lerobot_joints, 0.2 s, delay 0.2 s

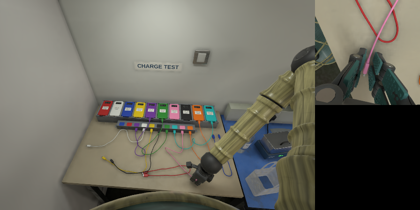R joints 105 44 13 137 -153 -40 -102, 385 -277 823, 9 7 -99, 64 -77 0, 17. Torso joints 824. Base. Camera 130 -16 1675, 70 -14 -70, -19 -98 0
{"j1.pos": 104.8, "j2.pos": 43.7, "j3.pos": 13.2, "j4.pos": 136.6, "j5.pos": -152.6, "j6.pos": -39.7, "j7.pos": -101.9, "grip.pos": 15, "t1.pos": 823.6, "forward.pos": 0.0, "left.pos": 0.0, "turn_left.pos": 0.0}

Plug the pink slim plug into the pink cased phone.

{"j1.pos": 104.6, "j2.pos": 43.8, "j3.pos": 13.3, "j4.pos": 136.5, "j5.pos": -152.8, "j6.pos": -39.7, "j7.pos": -101.9, "grip.pos": 0, "t1.pos": 823.6, "forward.pos": 0.1, "left.pos": 0.0, "turn_left.pos": 0.0}
